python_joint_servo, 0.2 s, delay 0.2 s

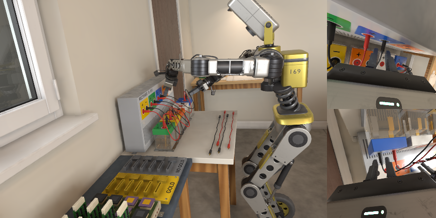R joints 60 77 -85 111 15 -12 63, 521 -283 150, 81 39 -43, -43 90 -1, 22. L joints 96 17 -96 73 86 -54 -114, 608 -14 229, 43 -37 -82, 2 -91 42, 22. Torso joints 371. Base. Camera 144 1418 579, 31 -91 -29, -95 -29 -11
right.servo_j([1.055, 1.350, -1.491, 1.945, 0.267, -0.203, 1.103])
right.gripper.move(0.022)
left.servo_j([1.673, 0.296, -1.682, 1.272, 1.510, -0.939, -1.994])
left.gripper.move(0.022)
torso.move(0.371)
base.move(0.000, 0.000, 0.000)

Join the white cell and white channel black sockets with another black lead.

right.servo_j([1.504, 1.465, -1.849, 2.108, 0.988, -0.385, 0.335])
left.servo_j([1.804, 0.469, -1.742, 1.623, 1.420, -1.076, -1.590])
